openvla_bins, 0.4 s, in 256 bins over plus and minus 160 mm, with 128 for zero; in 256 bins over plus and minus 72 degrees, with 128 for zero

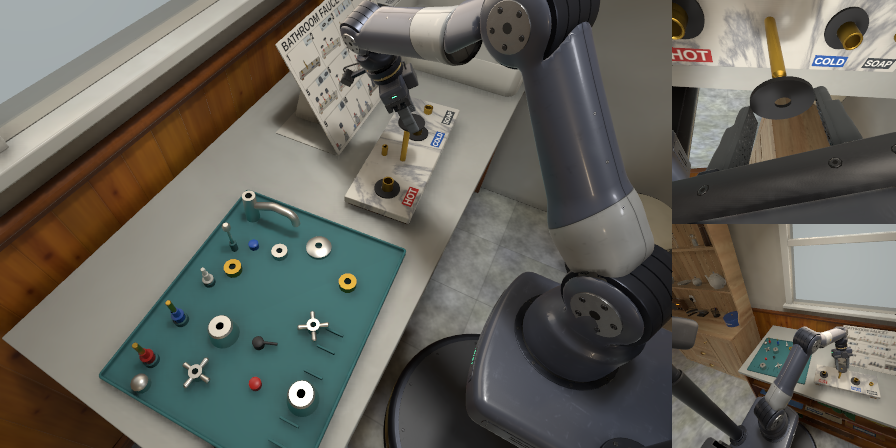R 160 -229 885, 49 52 70, 1 -81 59, 55. Base. Camera 749, -2 -59 -81

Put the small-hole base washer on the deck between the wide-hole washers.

123 132 137 128 128 128 105 128 128 128
